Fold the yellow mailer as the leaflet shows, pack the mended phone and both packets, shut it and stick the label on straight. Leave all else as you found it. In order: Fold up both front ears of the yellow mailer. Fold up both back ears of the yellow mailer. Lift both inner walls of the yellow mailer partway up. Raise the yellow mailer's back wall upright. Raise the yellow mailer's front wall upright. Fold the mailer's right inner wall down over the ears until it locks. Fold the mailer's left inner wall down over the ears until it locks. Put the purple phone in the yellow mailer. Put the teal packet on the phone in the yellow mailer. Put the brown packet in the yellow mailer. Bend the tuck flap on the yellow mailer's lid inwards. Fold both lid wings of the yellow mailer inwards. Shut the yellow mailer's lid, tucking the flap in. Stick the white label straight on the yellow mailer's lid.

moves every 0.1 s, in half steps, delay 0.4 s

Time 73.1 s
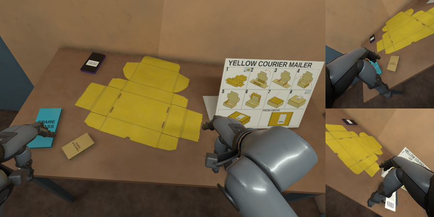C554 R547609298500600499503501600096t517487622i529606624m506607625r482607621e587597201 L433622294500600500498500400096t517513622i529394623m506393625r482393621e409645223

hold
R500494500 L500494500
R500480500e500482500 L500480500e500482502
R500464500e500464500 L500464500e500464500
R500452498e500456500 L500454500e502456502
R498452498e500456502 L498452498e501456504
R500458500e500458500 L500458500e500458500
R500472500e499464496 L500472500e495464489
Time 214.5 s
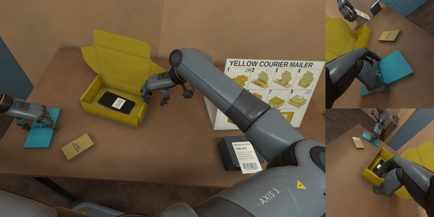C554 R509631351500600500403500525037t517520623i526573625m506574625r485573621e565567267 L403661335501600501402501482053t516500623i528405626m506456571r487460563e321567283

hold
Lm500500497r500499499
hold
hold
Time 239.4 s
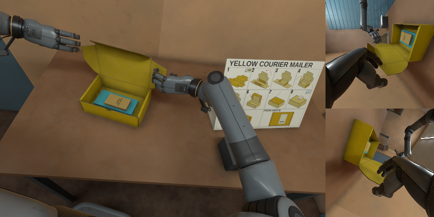C554 R518623374473531591404500471045t517516623i526578625m506578625r485577621e562594252 L428609392544559568412511547045t517484624i526422625m506423625r485422621e333586302

L521526537517518492500e547518539
L515514526509510498500
hold
L500498500
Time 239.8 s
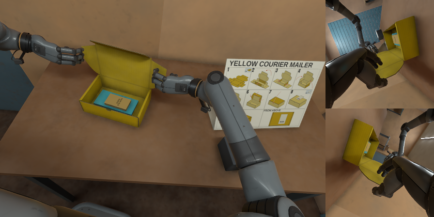C554 R518622374473531591404500471045t517516623i526578625m506578625r485577621e562594252 L431620393567536565430502571045t517484624i526422625m506423625r485422621e342601301

hold
hold
hold
Re494512499
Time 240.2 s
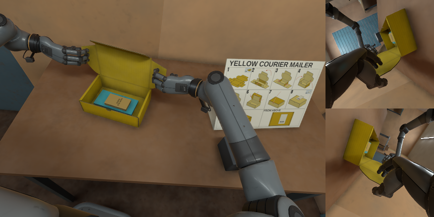C554 R518623374473531591404500471045t517516623i526578625m506578625r485577621e562594252 L434622398572531562435500576045t517484624i526422625m506423625r485422621e349604307

Re482534496
Re474548495
Re468552497
R503500500e463554501
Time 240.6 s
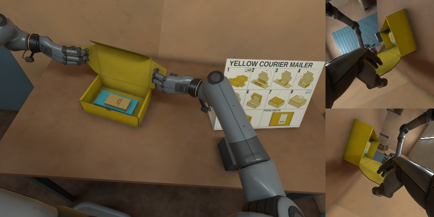C554 R518623374473531591404500471045t517516623i526578625m506578625r485577621e562594252 L434622398572531562435499576045t517484624i526422625m506423625r485422621e349604307

Re468542501
hold
hold
hold
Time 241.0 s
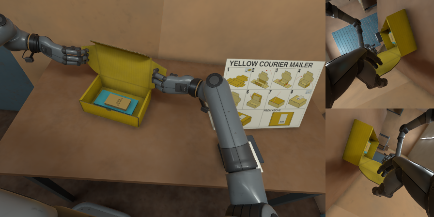C554 R518623374472531591404500471045t517516623i526578625m506578625r485577621e557603251 L434622398572531562435499576045t517484624i526422625m506423625r485422621e349604307

R492502506500502500500t500504500i500496500m500497500r500497500 L512504503t500496500i500505500m500503500r500504500
R484502512500504500500t500506500i500495500m500495500r500495500 L524506505t500495500i499506500m500505500r500505500
R481502515i499495500m500495500 L527504502t500495500i499506499m500505500r500505500
R480500510500502500500t500504500i499494500m500495500r500495500 L523500497500498500500t500495500i499507499m500505500r500506500
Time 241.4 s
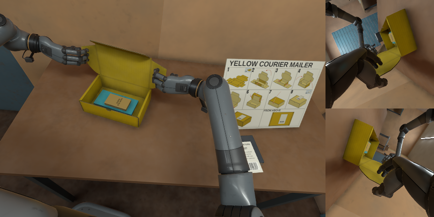C554 R518623374473531591404500471045t517516623i526578625m506578625r485577621e553608252 L434622398572531562435499576045t517484624i526422625m506423625r485422621e349604307

R482500499500512500500t500504500i499494500m500495500r500495500 L514498489500490500500t500496500i499506500m500505500r500506500
R482500489500522500500i499494500m500495500r500495500 L508500481500478500500t500499500m500505500r500501500
R482498483499530498500t500499500i499494500m500495500r500495500 L505498476500470500500t500501500i500505500m500505500
R483498481497532500500i499494500m500495500r500495500 L505498476498468501500i499506500m500499500
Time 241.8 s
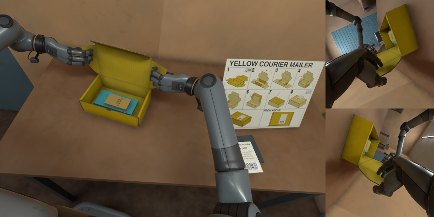C554 R515623377474531591404500473035t517521623i526572625m506573625r485573621e552609253 L439623398572531562435500576035t517479624i526429625m506428625r485427621e351604308

R484500482497534502500i499494500m500495500r500501500e516486465 L506498478497466502500i499506500m500498500
R484500485497534502500i499494500m500495500e500504470 L506500478497466502500i499506500
R480498487498530501500i499494500m500500499e470538477 L510500477497470500500i499506499
R477498490498528501500i499493500e440566483 L515498476499472498500i499506500
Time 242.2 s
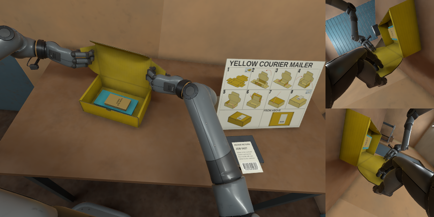C554 R512623375491532594400501490029t516520624i525564625m506567625r486567621e553609248 L440622395560532574422499563030t517481624i525435625m506433625r485430621e346605303

R477498493498528501500i499493500m500501500 L517498477497474500500i500505500
R480498493498530501500t501510499i500497498m500498500r500499500 L517498477497474500500i500505500
R478498494497530500500t501516498i500496497m500496500 L517502479498470501500t501490499i500502499m500502500r500501500
R468500497496532501500t501520497i500496497m500495499r500498500 L527506477497466502500t501484498i500503498m500503499r500502499
